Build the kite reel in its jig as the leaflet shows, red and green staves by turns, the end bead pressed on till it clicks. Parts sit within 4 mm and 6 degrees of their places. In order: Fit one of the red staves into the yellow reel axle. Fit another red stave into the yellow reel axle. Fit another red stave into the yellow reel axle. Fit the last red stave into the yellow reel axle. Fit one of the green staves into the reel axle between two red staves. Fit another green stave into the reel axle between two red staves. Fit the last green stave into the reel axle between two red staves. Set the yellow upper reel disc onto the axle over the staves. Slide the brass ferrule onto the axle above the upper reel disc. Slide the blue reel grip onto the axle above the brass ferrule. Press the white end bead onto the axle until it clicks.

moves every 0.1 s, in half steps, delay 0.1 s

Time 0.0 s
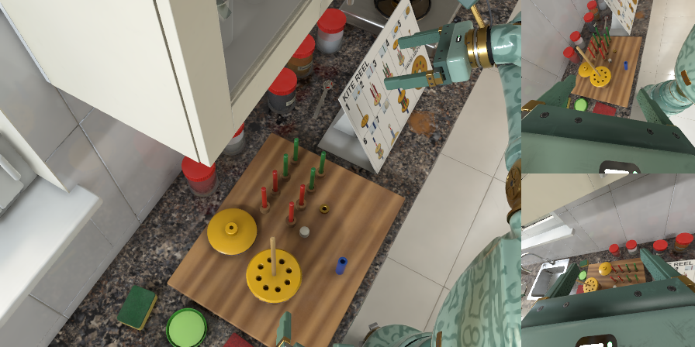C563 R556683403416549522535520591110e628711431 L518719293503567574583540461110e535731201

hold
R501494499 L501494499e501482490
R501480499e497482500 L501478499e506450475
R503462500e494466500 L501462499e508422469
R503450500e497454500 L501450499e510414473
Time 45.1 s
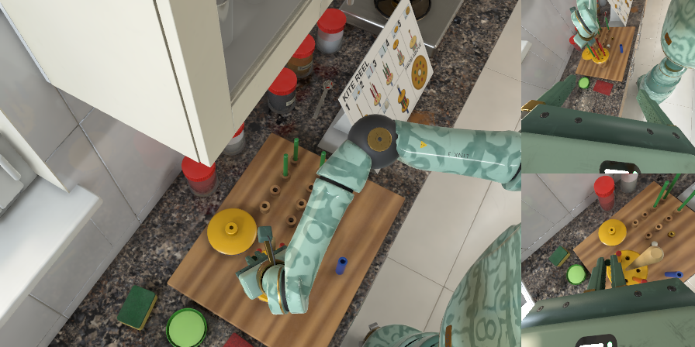C563 R490760340470579553587501548011e545688365 L511705244503566575583540461110e564699166

R503502500
hold
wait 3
R503502500
R504506499499502501500
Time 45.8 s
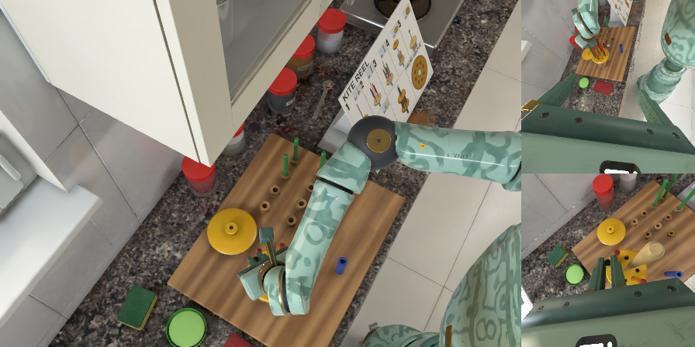C563 R490761340470579553588501548011e545689365 L511705244503566575583540461110e564699166

R504512499
R503514500
R503520500
R501524499
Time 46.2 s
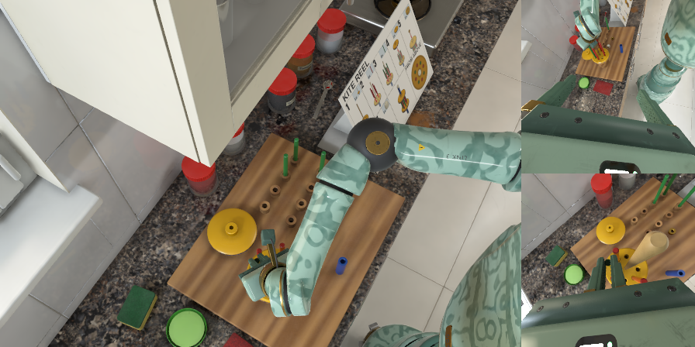C563 R491763340470579553588502548011e545690365 L511705244503566575583540461110e564699166

R501516499
hold
R501500501
hold
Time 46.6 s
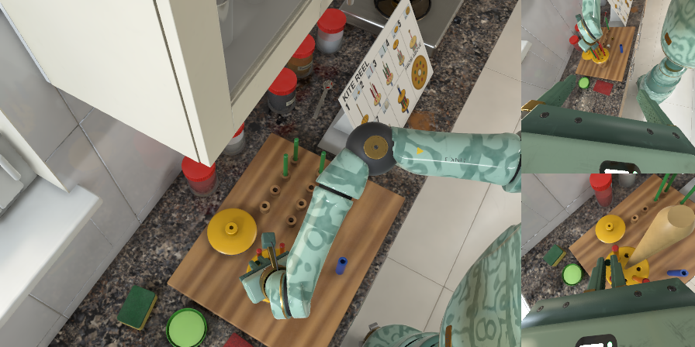C563 R491766340470579553588502548011e544693365 L511705244503566575583540461110e564699166

hold
hold
R500500500500500500510
R500500500500500500505
hold
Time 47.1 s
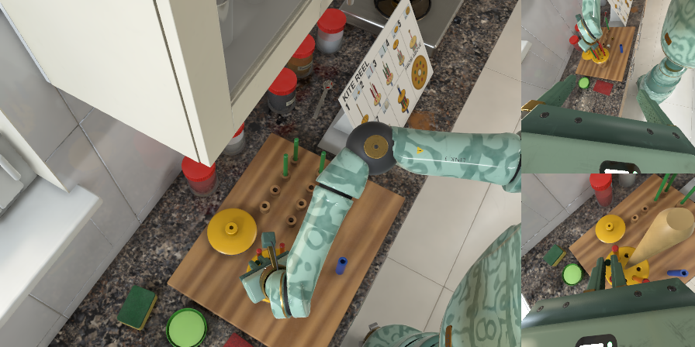C563 R491766340470579553588502548021e544693365 L511705244503566575583540461110e564699166

hold
R503500500
hold
hold
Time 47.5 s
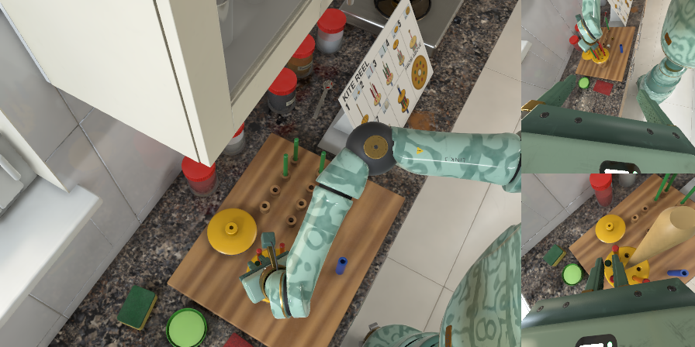C563 R491766340470579553588502548016e544693365 L511705244503566575583540461110e564699166

hold
R501484499
R500466497
R494448492500496500500
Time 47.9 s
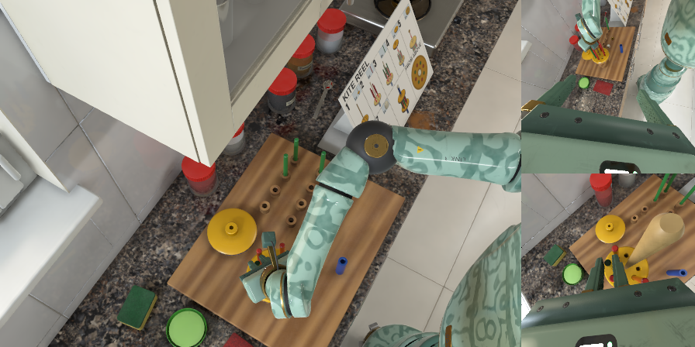C563 R491764340470579553588502548016e544692365 L511705244503566575583540461110e564699166

R487434490500494500520
R477418500500494500500
R470406513501492499500
R477408531501490499500
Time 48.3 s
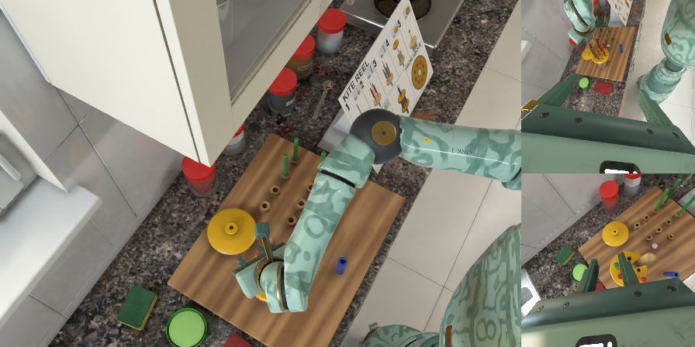C563 R487749339468580551586502551036e545684366 L511705244503566575583540461110e564699166

R490420550500490500500
R510436566500488500500
R527452578500488500500
R544472586500488500500
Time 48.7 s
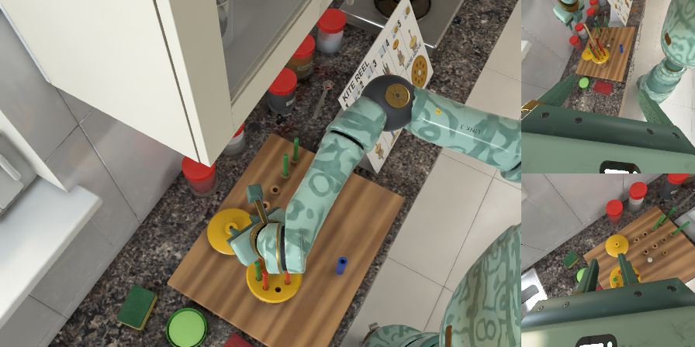C563 R487733350463580548581501559036e549676376 L511705244503566575583540461110e564699166

R554490590500486500500
R561508589500486500500
R564518586500486500500
R567530583501486499500
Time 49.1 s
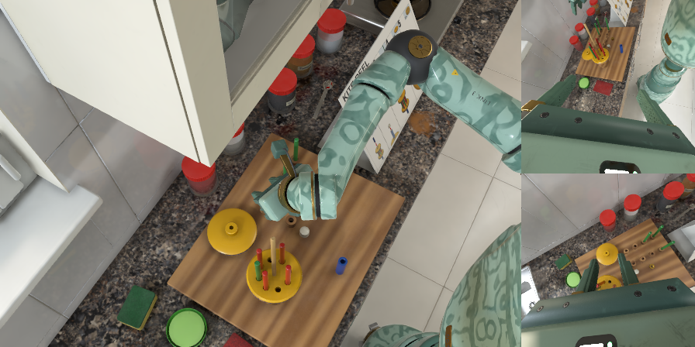C563 R498732369458579544574502567036e561674398 L511705244503566575583540461110e564699166

R568538579500486497500
R567544575500486497500
R565550571500486500500
R564556569500486500500
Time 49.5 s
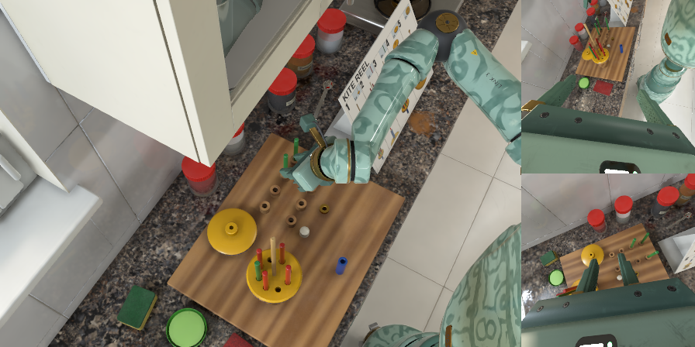C563 R511740385454579539566501575036e579682417 L511705244503566575583540461110e564699166

R561558566500488500500
R559564565500488500500
R558568561499488499500
R555572558499488499500
